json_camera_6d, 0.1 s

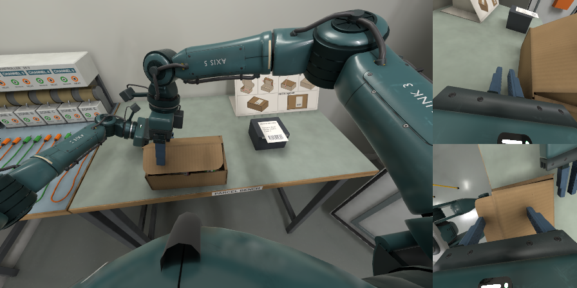R -143 12 451, -19 79 58, -10 -60 79, 90. L -176 -28 631, 89 16 42, 20 70 -68, 14. Base. Head -8 46. Camera 1333, 0 -70 -72
{"right": {"position": [-0.143, 0.012, 0.451], "rotation": [-0.977, -0.091, -0.190, -0.097, -0.605, 0.790], "gripper": 0.090}, "left": {"position": [-0.176, -0.028, 0.631], "rotation": [0.407, -0.693, -0.595, 0.198, 0.703, -0.683], "gripper": 0.014}, "base": [0.000, 0.000, 0.000], "head": [-0.148, 0.798]}

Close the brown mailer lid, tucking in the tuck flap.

{"right": {"position": [-0.143, 0.014, 0.457], "rotation": [-0.976, -0.091, -0.199, -0.098, -0.633, 0.768], "gripper": 0.089}, "left": {"position": [-0.171, -0.015, 0.622], "rotation": [0.414, -0.657, -0.630, 0.077, 0.715, -0.695], "gripper": 0.014}, "base": [0.000, 0.000, 0.000], "head": [-0.148, 0.797]}
